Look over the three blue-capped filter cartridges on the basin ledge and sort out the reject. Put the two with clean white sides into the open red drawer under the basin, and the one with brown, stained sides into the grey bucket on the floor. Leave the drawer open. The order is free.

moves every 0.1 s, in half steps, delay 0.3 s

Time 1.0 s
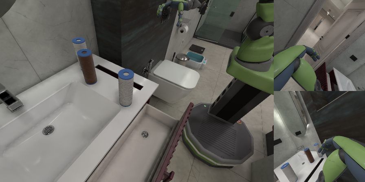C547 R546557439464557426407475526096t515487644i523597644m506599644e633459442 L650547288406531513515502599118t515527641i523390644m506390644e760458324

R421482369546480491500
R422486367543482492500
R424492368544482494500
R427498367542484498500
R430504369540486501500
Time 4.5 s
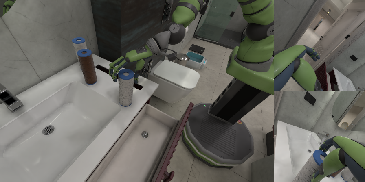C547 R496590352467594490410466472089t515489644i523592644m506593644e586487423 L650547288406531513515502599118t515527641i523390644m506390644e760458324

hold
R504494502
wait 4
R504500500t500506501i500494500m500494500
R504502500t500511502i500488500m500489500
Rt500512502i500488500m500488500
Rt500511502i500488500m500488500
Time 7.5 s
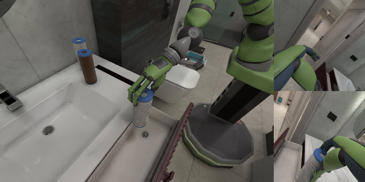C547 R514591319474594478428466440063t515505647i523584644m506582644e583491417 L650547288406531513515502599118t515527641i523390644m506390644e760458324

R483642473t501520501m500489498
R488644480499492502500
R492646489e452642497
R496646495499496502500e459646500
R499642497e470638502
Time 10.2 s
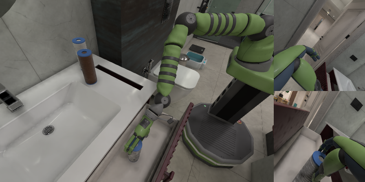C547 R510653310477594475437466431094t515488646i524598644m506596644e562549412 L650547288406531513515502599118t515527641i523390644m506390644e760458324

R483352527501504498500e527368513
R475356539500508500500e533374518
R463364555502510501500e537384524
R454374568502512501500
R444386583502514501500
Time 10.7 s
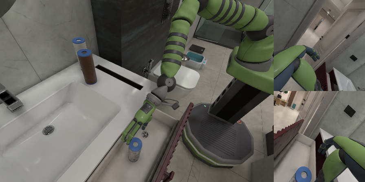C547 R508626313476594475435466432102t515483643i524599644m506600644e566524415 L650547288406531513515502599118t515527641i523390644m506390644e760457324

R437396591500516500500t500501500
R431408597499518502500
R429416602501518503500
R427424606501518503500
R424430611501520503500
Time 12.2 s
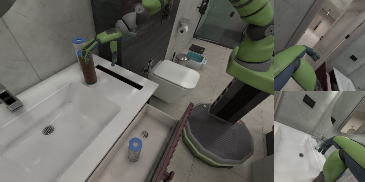C547 R464582374466593486416464459101t515483643i524599644m506600644e580496429 L650547288406531513515502599118t515527641i523390644m506390644e760458324

R417464619498524504500
R418464617499526506500
R420464614499526506500e473542470
R426468608497526505500e470548468
R436472588497526505500e471548466
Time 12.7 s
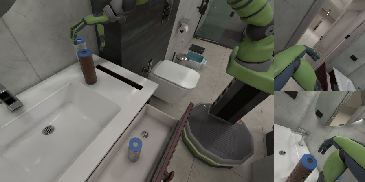C547 R446575397463592490412461474101t515483643i524599644m506600644e577500428 L650547288406531513515502599118t515527641i523390644m506390644e760458324

R450476566497522505500e477542471
R471484541500516504500e485528481
Re492516489
R498494508501504503500
hold
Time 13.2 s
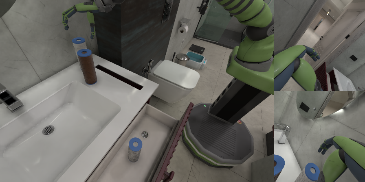C547 R433570415459591495410459489101t515483643i524599644m506600644e572508422 L650547288406531513515502599118t515527641i523390644m506390644e760457324

hold
hold
R496524498t500502503i500496500m500495500
R493552496t500504501
R491582495t500503502i500495500
R493592496t500500499m500497500
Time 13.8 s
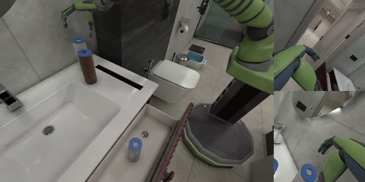C547 R433570415458591496410458491101t515483643i524599644m506600644e572509422 L650547288406531513515502599118t515527641i523390644m506390644e760458324

R499584497
R503568499t500500499
R504540500t500501502
Rt500505500
Rt500506502i499497500m500498500
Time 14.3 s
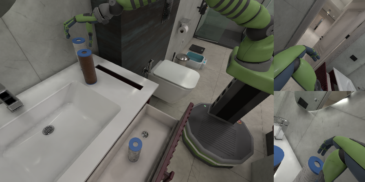C547 R431585415458591496410458491094t515485644i524594644m506593644e568518424 L650547288406531513515502599118t515527641i523390644m506390644e760458324

Rt500499500i500499500m501500500
Rt500497500
Ri500501500
Rt500501497
R502498501i500496500m500495500
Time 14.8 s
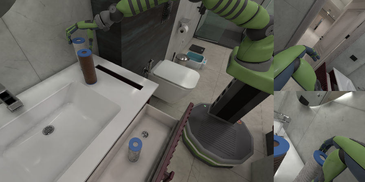C547 R431589415458591496410458491091t515487646i523592644m506593644e567519425 L650547288406531513515502599118t515527641i523390644m506390644e760458324

R502500501t500504498i500490500m500490500
R502502501t500509501i500488500m500488500
R504502500t500512502i500488500m500488500
Ri500488500m500487500
Rt500499500i500499500m500497500
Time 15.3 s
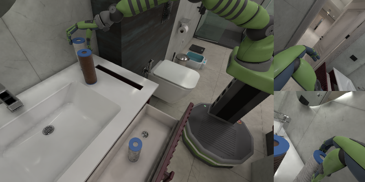C547 R431590415458591496410458491080t515490643i523584644m507584644e567520425 L650547288406531513515502599118t515527641i523390644m506390644e760458324

Rt500504502i499495499m500498499
Rt501516504i498489497m500496497
Rt501525505i498483496m499492497
hold
R502494501m500491498
R504474502t500518502i499483496
R507450499
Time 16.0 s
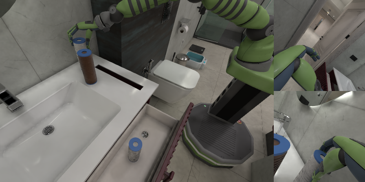C547 R431590414458591496410458491065t515499647i523579644m506578644e567520425 L650547288406531513515502599118t515527641i523390644m506390644e760458324

R527432492499498502500
R554428484500496500500
R586438472500494500500
R611446463500492500500
R627456451500488500500
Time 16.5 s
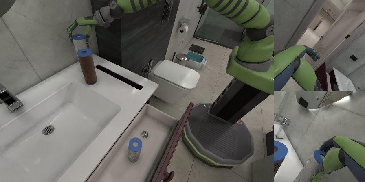C547 R434583414458591496410458490065t514498646i523579644m506578644e570513426 L650547288406531513515502599118t515527641i523390644m506390644e760458324

R633460443500484500500
R632468433501478498500
R627476425502474496500
R621486415502470496500t502519503m500492498
R615496410502468496500e540472544
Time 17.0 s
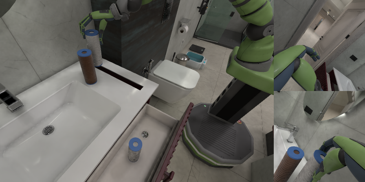C547 R456574404458590493411457483065t514498646i523579644m506578644e584492438 L650547288406531513515502599118t515527641i523390644m506390644e760458324

R611506403499466497500e530484541
R607510403499468497500e521492536
R605512402498470499500e516494525
R606514401498472499500
R607516403498472499500
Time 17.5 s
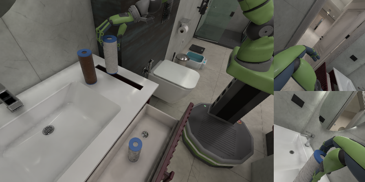C547 R479574386462591485416459464065t514498646i523579644m506578644e593485446 L650547288406531513515502599118t515527641i523390644m506390644e760458324

R607516403498472499500
R607518403498472499500
R607518403498474499500t502517502
R607520403498474499500
R607522403500476500500e485510490
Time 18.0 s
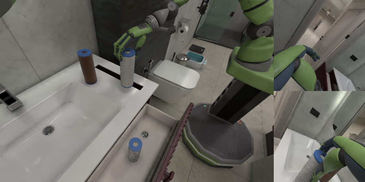C547 R500578366465591478425459449065t514498646i523579644m506578644e595484448 L650547288406531513515502599118t515527641i523390644m506390644e760458324

R605526407499476502500e478516490
R600532411497478501500e473522487
R586534426497480501500e471526487
R567536443498484499500
R542526464
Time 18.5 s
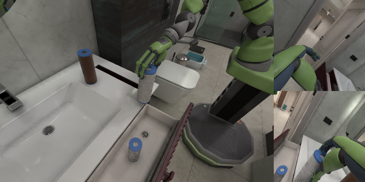C547 R521583347469591472434458437066t515497646i523579644m506578644e592486446 L650547288406531513515502599118t515527641i523390644m506390644e760457324

hold
hold
hold
hold
R502522501
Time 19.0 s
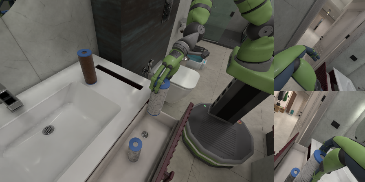C547 R529588339472591469439458433066t515497646i523579644m506578644e588489444 L650547288406531513515502599118t515527641i523390644m506390644e760458324

R501550498
R499588497
R498614495e431604506
R500632496
R500642496
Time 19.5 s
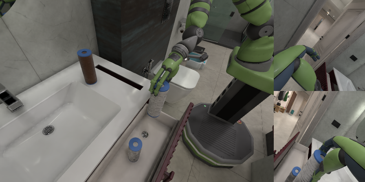C547 R529594339472591469438458433066t515497646i523579644m506578644e584494444 L650547288406531513515502599118t515527641i523390644m506390644e760458324

R500644496
R500644496e445640500
R502644496e454644500
R501644498t501517503i498484497m500493499
R501636498
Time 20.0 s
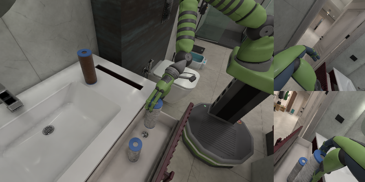C547 R528622338472591469438458433066t515497646i523579644m506578644e571520444 L650547288406531513515502599118t515527641i523390644m506390644e760458324

R501624498
R503604499
R504588500e493588496
R503566499e498574499
R502548501e500554500
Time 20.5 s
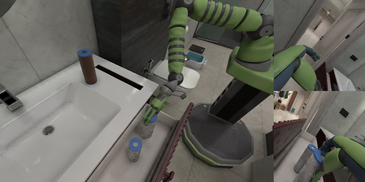C547 R528649337472591469438458433066t515498646i523579644m506578644e565545443 L650547288406531513515502599118t515527641i523390644m506390644e760458324

R502544505t500520503m500491497
hold
hold
hold
hold
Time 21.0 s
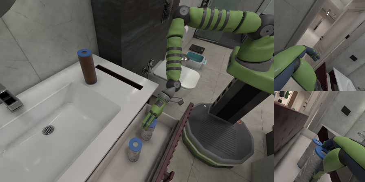C547 R528656336471591469439458433064t515501647i523581644m506578644e565553443 L650547288406531513515502599118t515527641i523390644m506390644e759457324

R500492504
R503464504500498500500
R508444493500488500500
R515432476499478502500
R527450462499466502500
R533476452499458502500
R533508452500456500500e500544509
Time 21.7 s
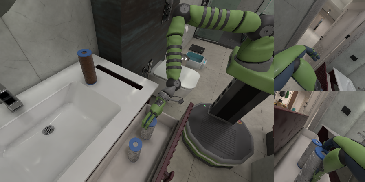C547 R528652336473591468440458431064t514501647i523580644m506578644e565547443 L650547288406532513515502599118t515527641i523390644m506390644e760458324

R530528457500460500500 L502500501e498502499
R522548469500472500500
R514558483500482500500
R508552493
R505538498
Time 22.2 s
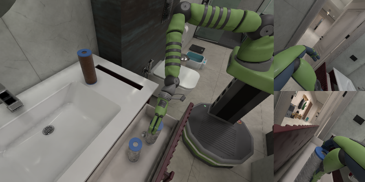C547 R535651327482591462461458418064t514500647i523580644m506578644e565553444 L650547288406531513515502599118t515527641i523390644m506390644e760457324

R503524499
R503514499
hold
hold
Rt502519502
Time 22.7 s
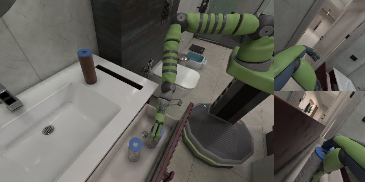C547 R536660325484591461465458416064t514500647i523580644m506578644e565563444 L650547288406531513515502599118t515527641i523390644m506390644e760458324

hold
hold
R502500501
R502504501
hold
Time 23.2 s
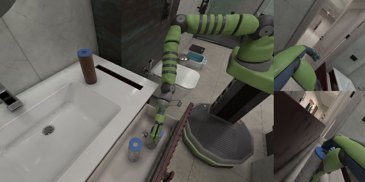C547 R536660325484591461465458416064t515500647i523580644m506578644e565563444 L650547288406531513515502599118t515527641i523390644m506390644e760458324

hold
hold
hold
hold
R502498501
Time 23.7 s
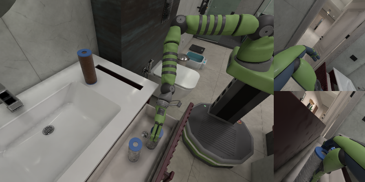C547 R536661325484591461465458416064t515500646i523580644m506578644e566564444 L650547288406531513515502599118t515527641i523390644m506390644e760458324

R502500501
R502502501
R502502501
R502502501
R503502499
R504504500
R502496501
hold
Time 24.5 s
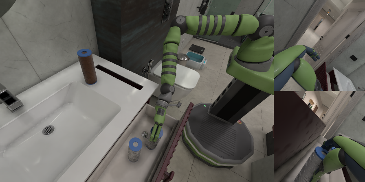C547 R535662325484591461465458416064t515500646i523580644m506578644e566565444 L650547288406531513515502599118t515527641i523390644m506390644e760458324

R502496501
hold
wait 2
R503498499t501517502i499485497m500494498
Rt500507501i500494499m500497499
Rt500500501i500501500m500501500
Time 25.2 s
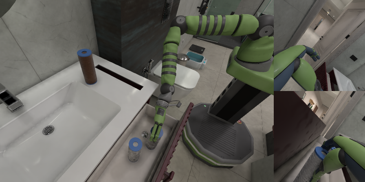C547 R536662325484591461465458416064t515500646i523580644m506578644e566565444 L650547288406531513515502599118t515527641i523390644m506390644e760458324

Rt500500501m500501500
Rt500499500i499501500m500502500
Rt500499499i500502500m500502500
Rt500496500i500505500m500505500
Rt501485498i500518500m500516500
Rt501481497i500516500m500518500
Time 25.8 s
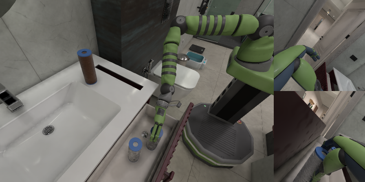C547 R536662325484591461465458416070t515497646i523583644m506580644e566565444 L650547288406531513515502599118t515527641i523390644m506390644e760458324

Ri500510500
Rt500493498
hold
Rt500501500
Rt500503500
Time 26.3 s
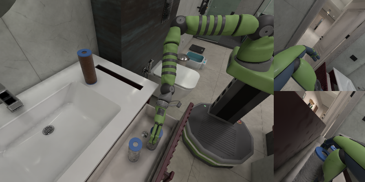C547 R536662325484591461465458416105t515479643i523599644m506599644e566565444 L650547288406531513515502599118t515527641i523390644m506390644e760458324

hold
Rt499502499
hold
hold
hold
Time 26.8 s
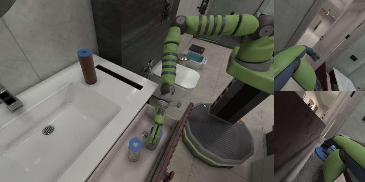C547 R536662325484591461465458416102t515482643i523599644m506599644e566565444 L650547288406531513515502599118t515527641i523390644m506390644e760458324

hold
R502496501
R502478501
R502452501
R502414501
R499386502
R493366508500504500500
R483358514500508500500
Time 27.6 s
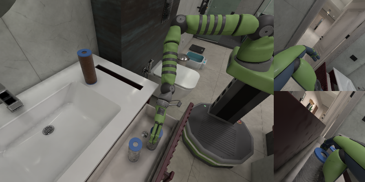C547 R535658325484591461465458416102t515483643i523599644m506599644e565559444 L650547288406531513515502599118t515527641i523390644m506390644e760458324

R467360528500514500500
R450368537500518500500
R432382550501524498500
R421394557501528498500e532402517
R411404563501530498500e534410514
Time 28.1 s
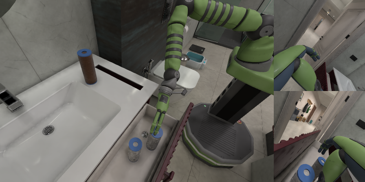C547 R532633328482591462461458418102t515483643i523599644m506599644e567532445 L650547288406531513515502599118t515527641i523390644m506390644e760458324

R406410568501532498500e534418509
R403416570501532498500
R402418572501534498500
R400420571501532498500
R399422573501530498500
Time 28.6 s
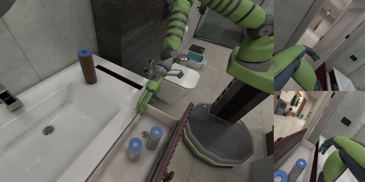C547 R515613340477591467446459427102t515483643i523599644m506599644e574514447 L650547288406531513515502599118t515527641i523390644m506390644e760458324

R396424574501528498500
R395426575501526498500
R395428575501526498500
R397428576503524499500
R397428576503524499500
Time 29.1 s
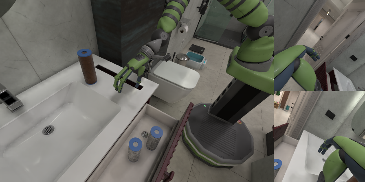C547 R494598354472592473431461439102t515483643i523599644m506599644e579503445 L650547288406531513515502599118t515527641i523390644m506390644e760458324

R397428576503524499500
R395430577503526499500
R395430575503528499500
R398432574503528499500
R406434569503528499500
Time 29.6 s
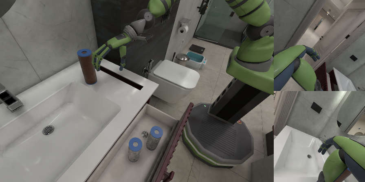C547 R473585370470593479421463451102t515483643i523599644m506599644e580498439 L650547288406531513515502599118t515527641i523390644m506390644e760458324

R419442561504526502500
R435452549504522502500
R458468532
R479480518
hold
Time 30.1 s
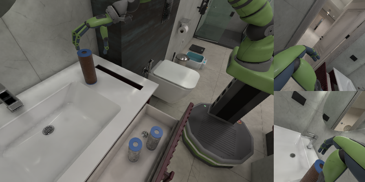C547 R453573384467593486413464466102t515483643i523599644m506599644e578498427 L650547288406531513514502599118t515527641i523390644m506390644e760458324

hold
hold
R494524499t500502500i500499500m500498500
R486552497t500503503i500496500m500495500
R483582498t500505500
R488594498i500496500m500496500
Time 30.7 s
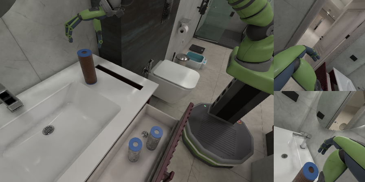C547 R449570387466593488412464470102t515483643i523599644m506599644e578499425 L650547288406531513515502599118t515527641i523390644m506390644e760458324

R496586500t500505502i500499500m500499500
R499568502t500510504i500494500m500497499
R503540499t500500499i500499500m500499500
Rt500504501i500496500m500497500
R504504500t500498497i500502499m500501500
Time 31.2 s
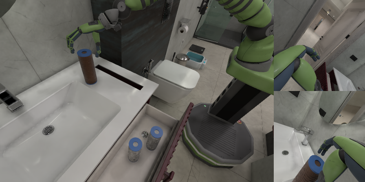C547 R446586386466593488412464470091t515488645i523595644m506594644e572509425 L650547288406531513515502599118t515527641i523390644m506390644e760458324

Rt500498497i500501500
Rt500497497
hold
R502498501t501504500i500494500m500494500
R502500501t500510501i500488500m500488500
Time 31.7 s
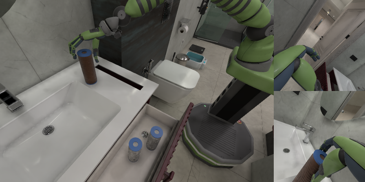C547 R446590386466593488412464470089t515489643i523593644m506593643e571510426 L650547288406531513515502599118t515527641i523390644m506390644e760458324

R502502501t500510502i500489500m500488501
Rt500511502i500488500m500488500
Rt500498500i500500499m500488500
Rt500504501i500497499m500500499
Rt500516503i499491498m500498498
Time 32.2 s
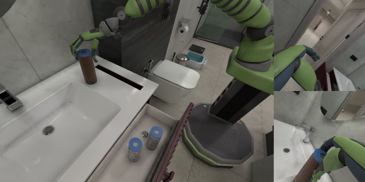C547 R446591386466593488412464470069t515498645i523582644m506581644e571511426 L650547288406531513515502599118t515527641i523390644m506390644e760458324

Rt500528504i499485498m500497498
Rt501528503i499483497m500492498
Ri498480497m500490498
R504492500i498479496m500488497
R504472500
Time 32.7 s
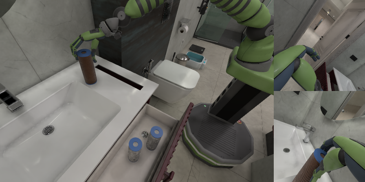C547 R446591386466593488412464470065t514503646i523583644m506582644e571511426 L650547288406531513515502599118t515527641i523390644m506390644e760458324

R511450501t502523503
R532436508
R561436517
R594448528
R619462537
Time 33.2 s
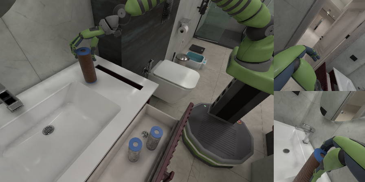C547 R447586387466593488412464470063t514504647i523583644m506581644e573507426 L650547288406531513515502599118t515527641i523390644m506390644e760458324

R635474541
R642482540
R644486541500500500500
R644492541
R643496543
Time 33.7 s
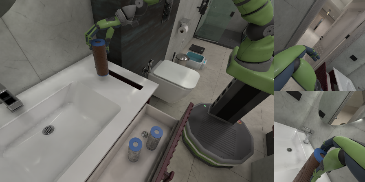C547 R468579393466593488412464470062t515504647i523583644m506581644e587489438 L650547288406531513515502599118t515527641i523390644m506390644e760458324

R642500545502500501500
R642504545e585444528
R642510545
R640520544502496501500t502520501i498479496m500489498
R639530541502490501500
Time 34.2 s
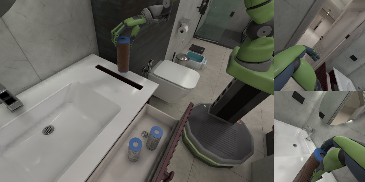C547 R496578402464593489412463470062t515504647i523583644m506581644e604475447 L650547288406531513515502599118t515527641i523390644m506390644e760458324

R635546532500482500500
R632558521500474500500
R620574506498466499500e497514530
R607586492497458501500e472534548
R594598478496454500500e450556564
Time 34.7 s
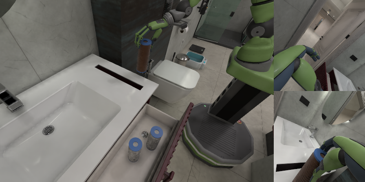C547 R522585409464592488415462463064t515502646i523582644m506580644e616468447 L650547288406531513515502599118t515527641i523390644m506390644e760458324

R585604464496452498500e437574575
R582606454496456498500e433588577
R580606448496462498500
R581604444497468501500
R580604441497474501500
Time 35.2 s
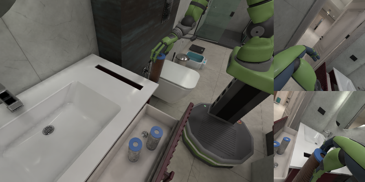C547 R542605405470592476430461440064t515502646i523582644m506580644e608478459 L650547288406531513515502599118t515527641i523390644m506390644e760458324

R577606442497480501500
R573610444498486499500
R565618451498492499500
R557622458500494500500e428656520
R544626469
